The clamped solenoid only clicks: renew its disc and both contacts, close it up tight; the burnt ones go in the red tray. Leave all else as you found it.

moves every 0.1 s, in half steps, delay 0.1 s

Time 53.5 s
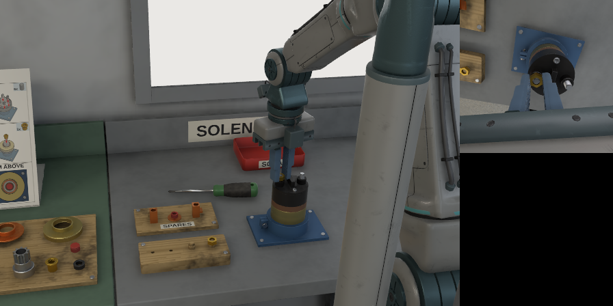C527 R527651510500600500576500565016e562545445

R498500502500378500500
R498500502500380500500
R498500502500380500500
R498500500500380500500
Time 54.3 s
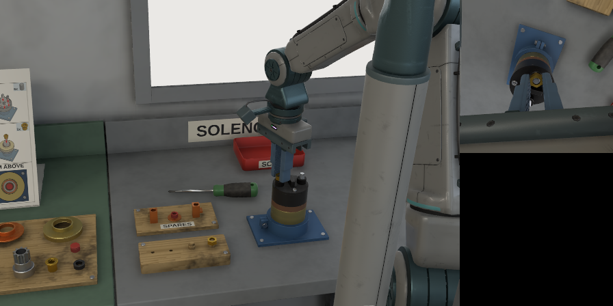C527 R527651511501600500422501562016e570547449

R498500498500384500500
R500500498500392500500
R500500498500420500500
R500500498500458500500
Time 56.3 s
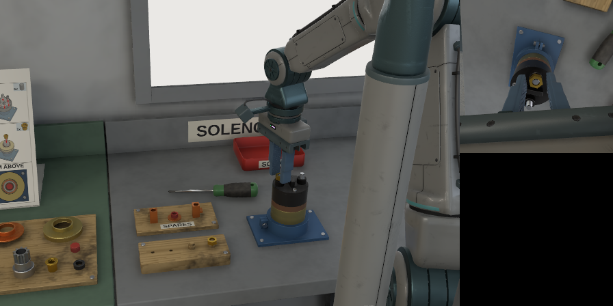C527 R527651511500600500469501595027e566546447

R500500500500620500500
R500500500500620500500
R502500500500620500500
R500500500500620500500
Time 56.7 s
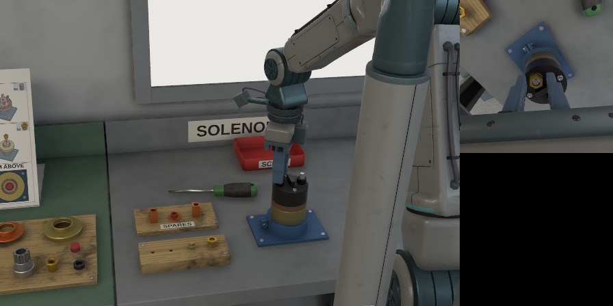C527 R527651511500600500558500582027e563546445

R500500500500620500500
R500500500500620500500
R500500500500620500500
R500500500500620500500
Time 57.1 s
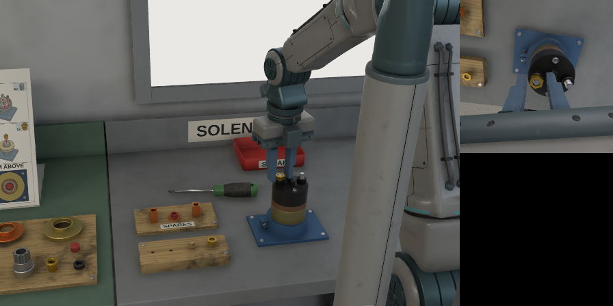C527 R527651511500600500597500523027e559545444

R500500500500620500500
R500500498500620500500
R500500500500620500500
R500500500500620500500
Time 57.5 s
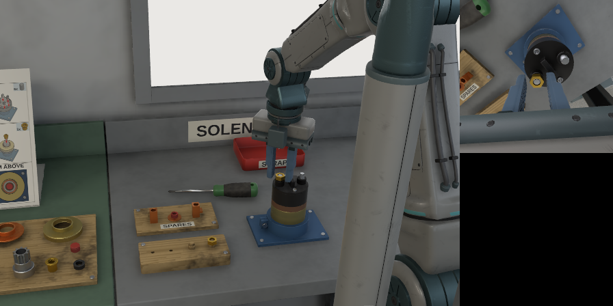C527 R527651511500600500576499435027e556545443

R500500500500620500500
R500500498500620500500
R500500500500620500500
R500500500500616500500
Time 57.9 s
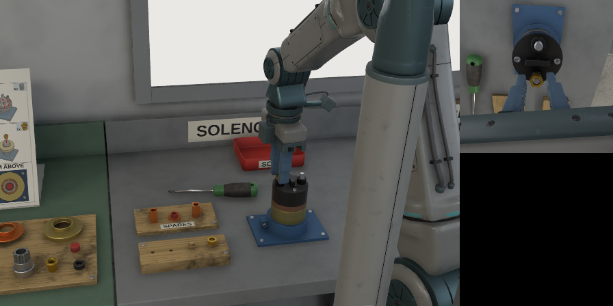C527 R527651511500600499504499400027e553545442

R500500500502606500500
R500500500502580500500
R500500500500542500500
hold
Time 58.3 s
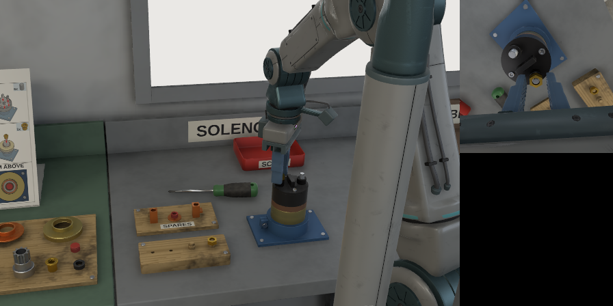C527 R527651511501600499459500409027e551545441

hold
R502498500500498500473
hold
R500500500
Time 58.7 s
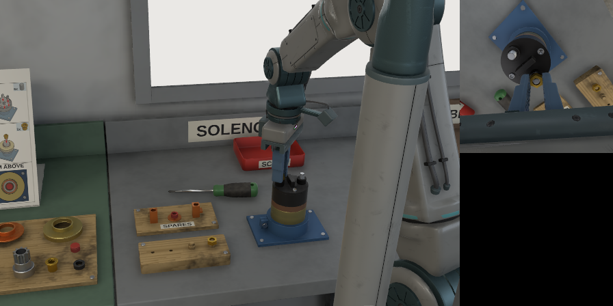C527 R527651511500600499459500409016e551545441

hold
R500500500500480500500
R500500500500444500500
R500500500500412500500
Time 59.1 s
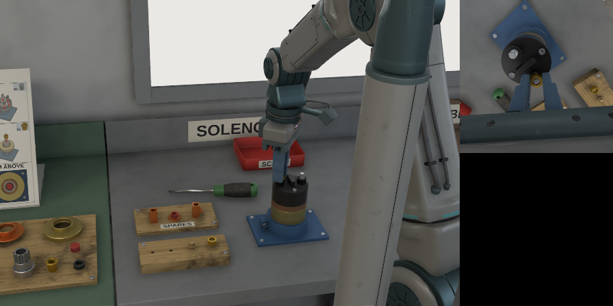C527 R527651511501600499474500403016e552545441

R500500500500392500500
R500500500500384500500
R500500500500380500500
R500500502500380500500
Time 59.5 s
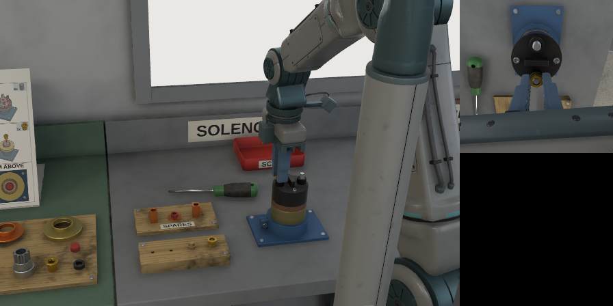C527 R527651510501600500549499413016e555545442

R500500502500380500500
R500500502500380500500
R500500502500380500500
R500500502500380500500
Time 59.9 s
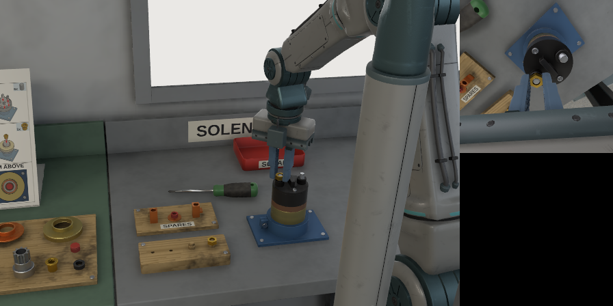C527 R527651510500600500597500477016e558545443

R500500502500380500500
R500500502500378500500
R498500502500378500500
R498500502500380500500
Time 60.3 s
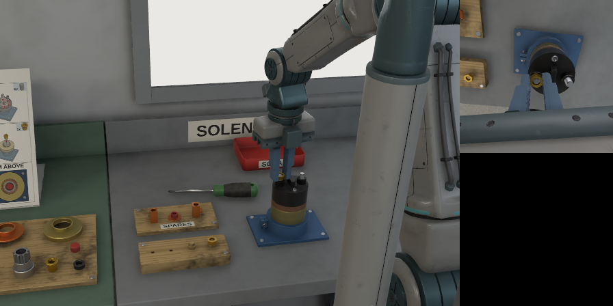C527 R527651510500600500582500557016e561545444

R498500502500380500500e522502511
R498500502500380500500
R498500502500380500500
R498500500500380500500
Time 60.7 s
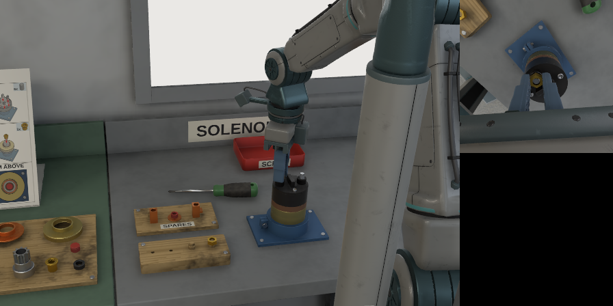C527 R527651510500600499514500599016e565546446

R498500500500380500500
R498500500500380500500
R498500500500380500500
R498500500500380500500
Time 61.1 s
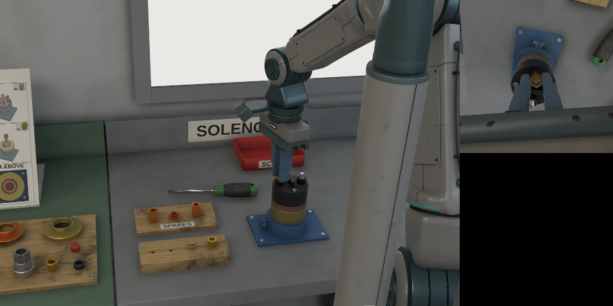C527 R527651511501600499436501577016e568546448

R498500500500380500500
R500500500500384500500
R500500500500392502500
R500500500500420502500
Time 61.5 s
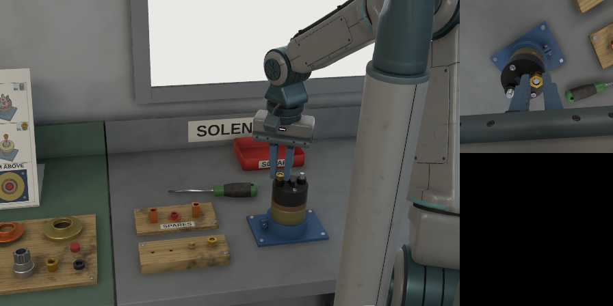C527 R527651511500600500400500500016e573548450

R500500500500458500500
hold
hold
R500500498500500500511
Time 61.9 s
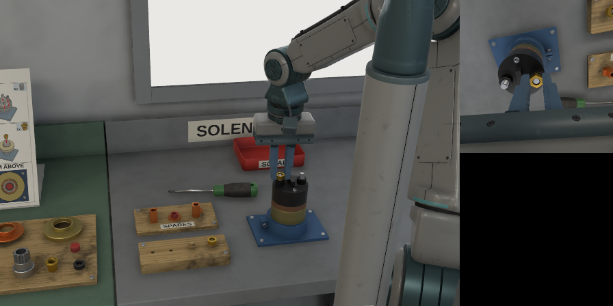C527 R527651511500600500401500489016e574548451

hold
hold
hold
R500500502500508500500
R500500500500538500500
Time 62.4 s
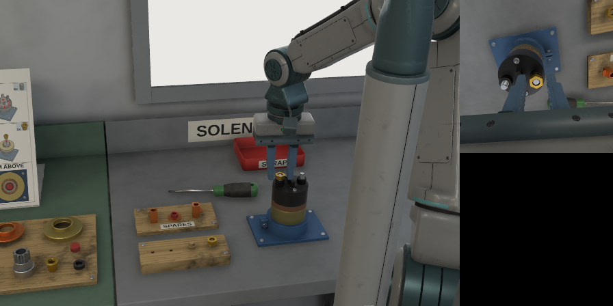C527 R527651510500600500401500490027e574548451

R500500500500574500500
R500500500500602500500
R500498500500614500500
R500498500500618500500
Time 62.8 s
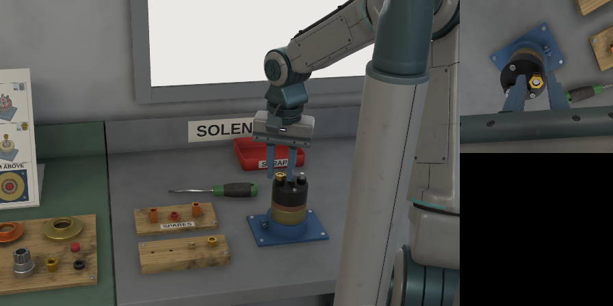C527 R527651511500600500414501550027e570547449

R500500500500620500500
R500500500500620500500
R500500500500620500500
R500500500500620500500
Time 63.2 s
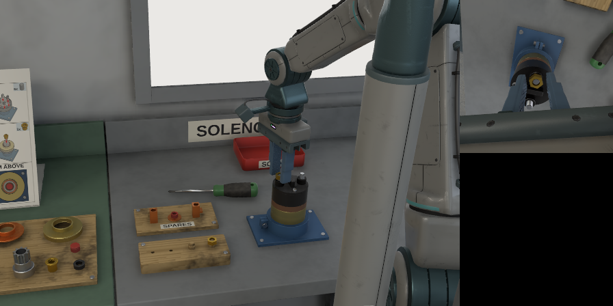C527 R527651511500600500469500595027e566546447

R500500500500620500500
R500500500500620500500
R500500500500620500500
R502500500500620500500
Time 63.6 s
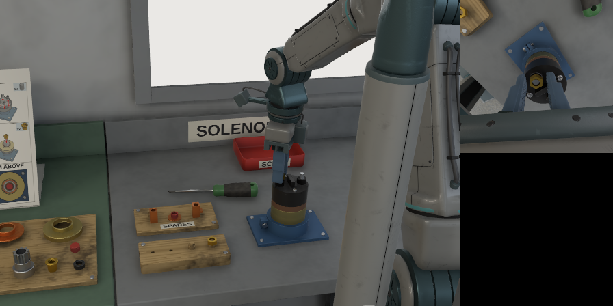C527 R527651510500600500549500587027e562545445

R500500500500620500500
R500500500500620500500
R500500500500620500500
R500500500500620500500
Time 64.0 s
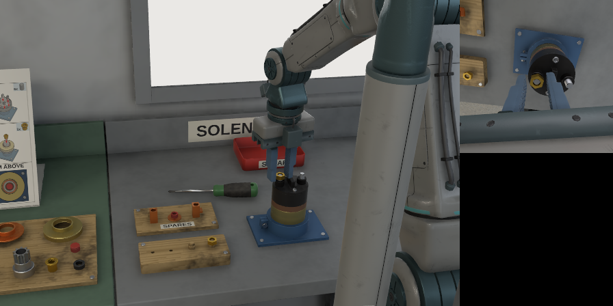C527 R527651511500600500597500523027e559545444

R500500500500620500500
R500500500500620500500
R500500500500620500500
R500500500500620500500
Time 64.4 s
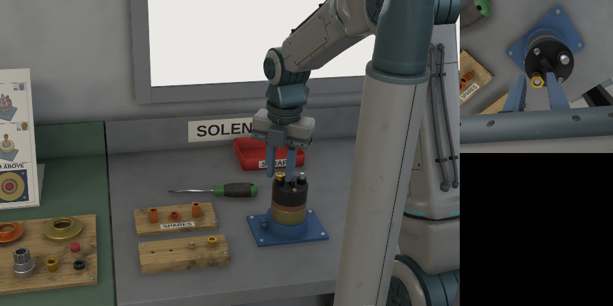C527 R527651511501600500582499443027e556545442

R502500500500620500500
R500500500500620502500
R500500500500618500500
R500500500500610500500
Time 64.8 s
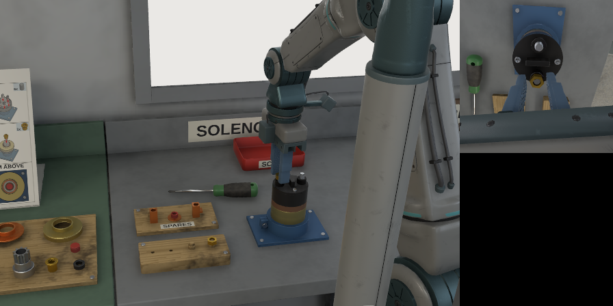C527 R527651511500600500514500401027e553545441

R500500500500596500500
R500500500500562500500
hold
R500500500
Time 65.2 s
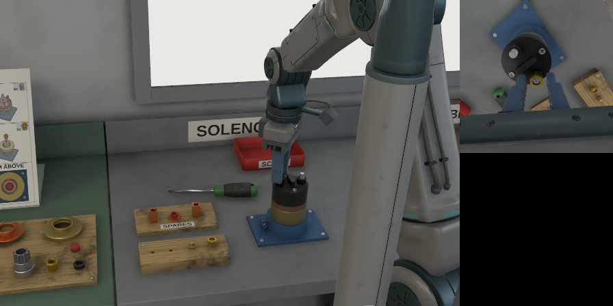C527 R527651511500600499459500409027e551545441

R502500500502500500473
hold
hold
hold
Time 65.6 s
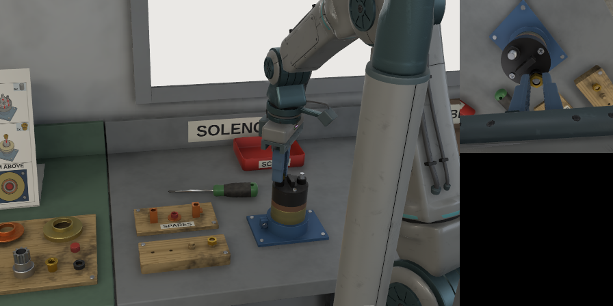C527 R527651511500600500459500409016e551545440

R500500500500494500500
R500500500500462500500
R500500500500426500500
R500500500500398500500
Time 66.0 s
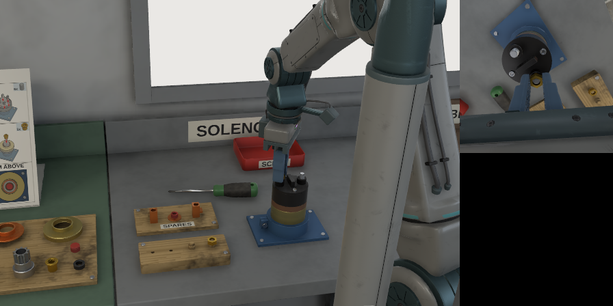C527 R527651511500600500482500402016e552545441

R500500500500386500500
R500498500500382500500
R500498500500380498500
R500500502500380500500
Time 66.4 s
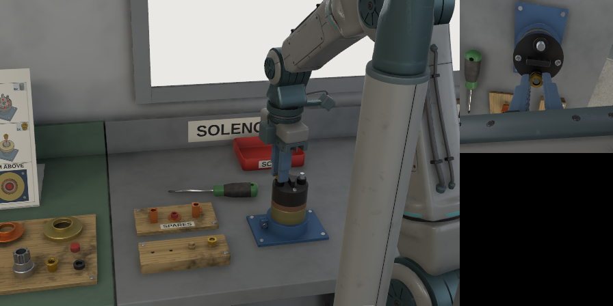C527 R527651510500600500566499425016e555545442

R500500502500380500500
R500500502500380500500
R500500502500380500500
R500500502500380500500
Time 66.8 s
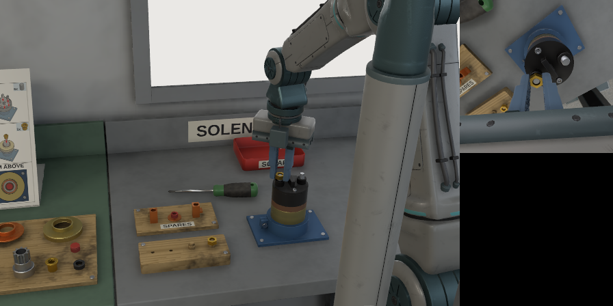C527 R527651510500600499599500488016e558545443

R500500502500380500500
R500500502502380500500
R498500502502380500500
R498500502500380500500
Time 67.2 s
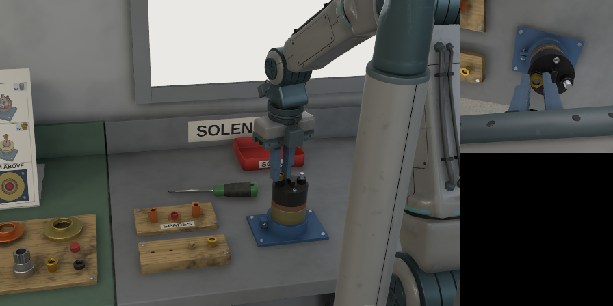C527 R527651510500600500576500565016e561545444

R498500502500380500500e522504511
R498500502500378500500
R498500502500380500500
R498500500500380500500
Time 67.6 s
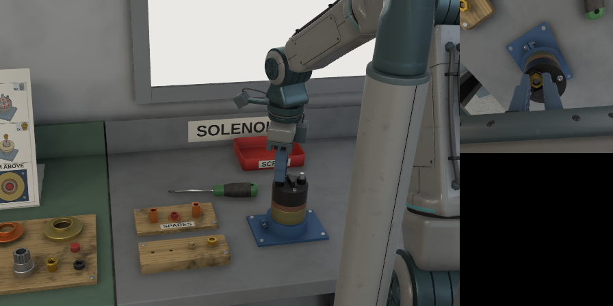C527 R527651510501600499493501600016e565546446

R498500500500380500500
R498500500500380500500
R498500500500380500500
R498500500500380500500
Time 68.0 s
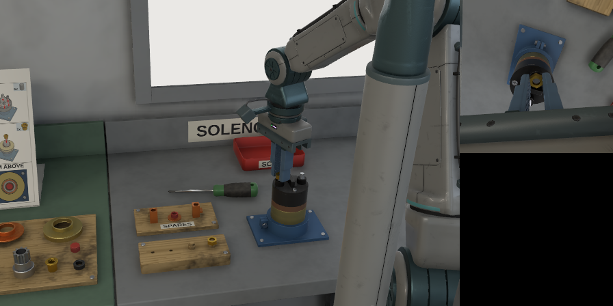C527 R527651511501600500429501570016e569547448

R498500500500380500500
R500500500500388500500
R500500500500402500500
R500500500500440500500
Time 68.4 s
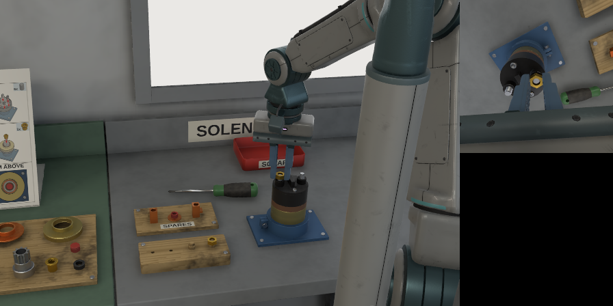C527 R527651511501600500400501501016e573548450

R500500498500474500500
hold
hold
R500500498500502500511
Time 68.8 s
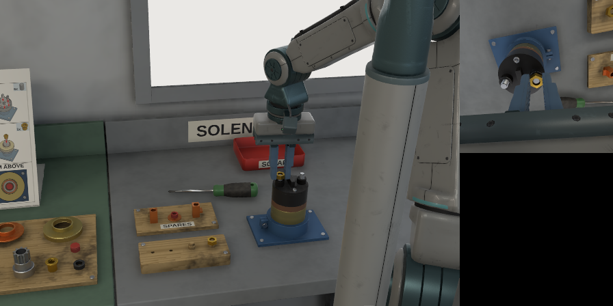C527 R527651511501600500401501489016e574548451

hold
hold
hold
R500500502500506500500
R500498500500536500500
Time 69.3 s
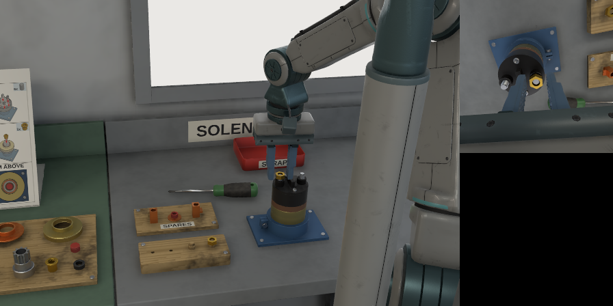C527 R527651510501600500400501490027e574548451

R500500500500572502500
R500500500500602502500
R500500500500614500500
R500498500500618500500
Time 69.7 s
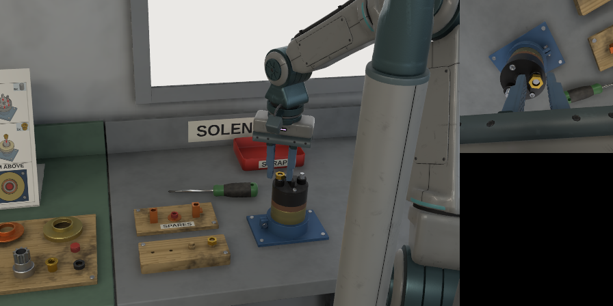C527 R527651510500600500409500541027e570547449

R500500500500620500500
R502500500500620500500
R500500500500620500500
R500500500500620500500
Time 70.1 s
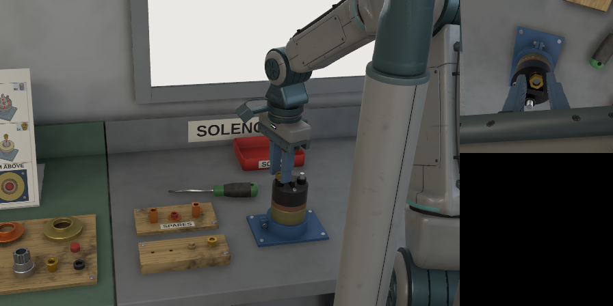C527 R527651511500600500468500595027e566546446

R500500500500620500500
R500500500500620500500
R500500500500620500500
R500500500500620500500
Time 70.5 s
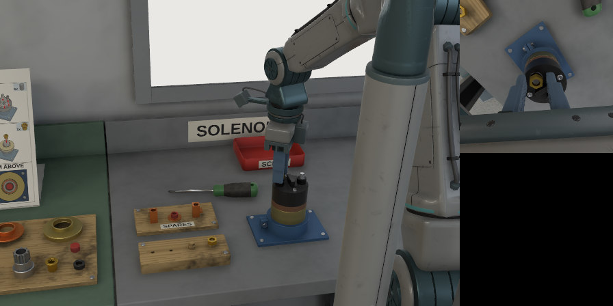C527 R527651511500600500549500587027e562545445

R500500500500620502500
R500498500500620502500
R502500500500620500500
R500500500500620500500
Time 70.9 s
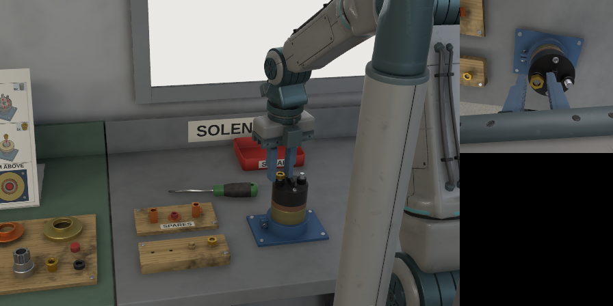C527 R527650511500600500599500513027e559545443

R500500500500620500500
R500500500500620500500
R500500500500620500500
R500500500500620502500
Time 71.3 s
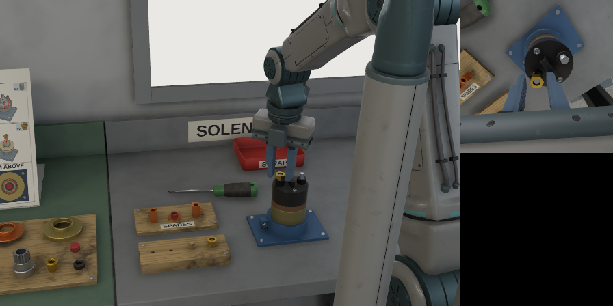C527 R527651511501600500583499444027e556545442

R500500500500620502500
R502500500500620500500
R500500500500620500500
R500500500500612500500
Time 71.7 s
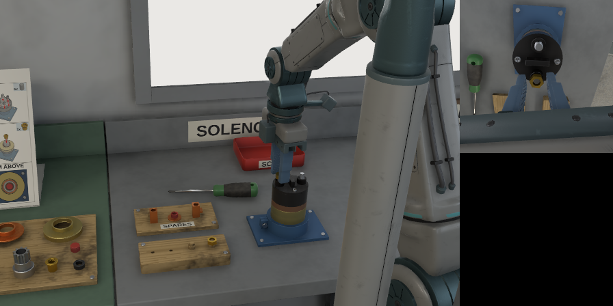C527 R527651511501600500504500400027e553545441

R500500500500596500500
R500500500500560500500
R500500500500526500500
hold
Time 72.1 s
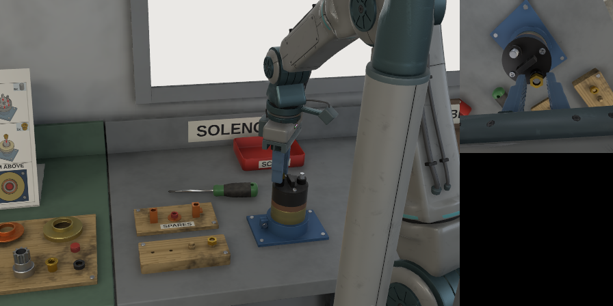C527 R527651511500600500459500409027e551545440

R500500500500500500473
hold
hold
hold
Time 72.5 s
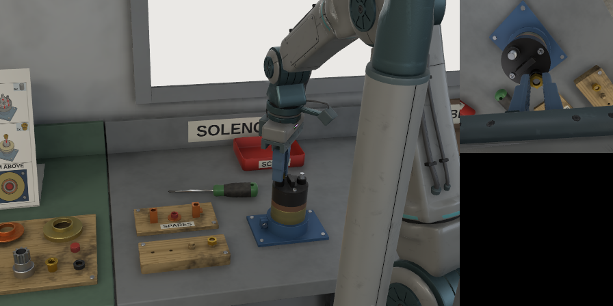C527 R527651511501600500459500409016e551545440

R500500500500494500500
R500500500500472500500
R500500500500444500500
R500500500500414500500
R500500500500392500500
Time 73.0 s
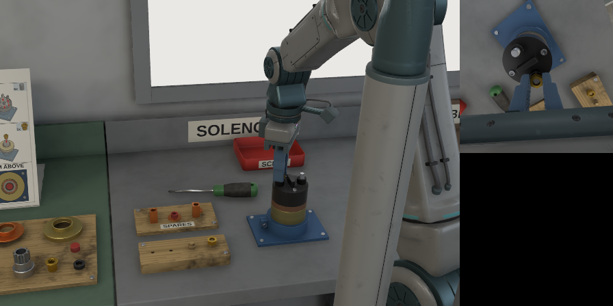C527 R527651510501600500492500400016e553545441

R500500500500382500500
R500500500500380500500
R500500500500380500500
R500500500500380500500
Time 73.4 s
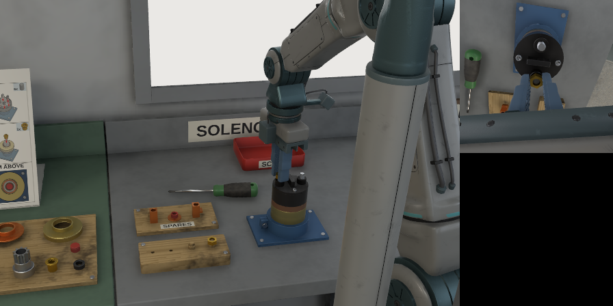C527 R527651510501600500567499426016e555545442

R500500502500380500500
R500500502500380500500
R500500502500380500500
R500500502500380500500
